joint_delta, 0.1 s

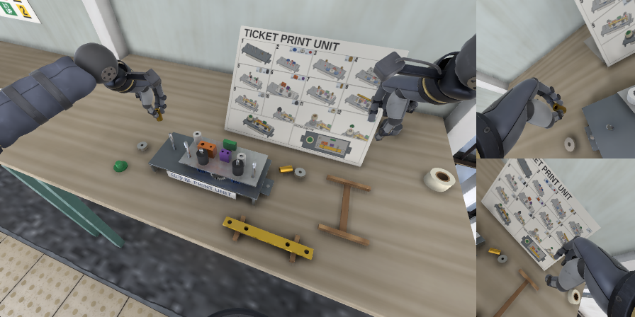R joints 121 71 -107 127 72 -76 64, 489 -290 1053, 0 0 -100, 100 -9 0, 24, tips 15 20 124, 15 74 126, 7 44 74, -10 40 66, -21 39 60. L joints 75 47 -71 89 63 -64 28, 661 223 954, 1 0 -100, -97 25 -1, 7, tips 16 -35 124, 25 -56 125, 6 -58 125, -9 -40 59, -21 -39 53. Torso joints 665. Base. Head 0 50. Camera 139 -11 1373, 64 1 -77, 0 -100 -1

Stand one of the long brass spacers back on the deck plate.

R500500500500499500500501t500500500i500500500m500500500r500500500l500500500 L520512505589492444569493t501483493i498508497m500510496r500500500l500499499 B500500500
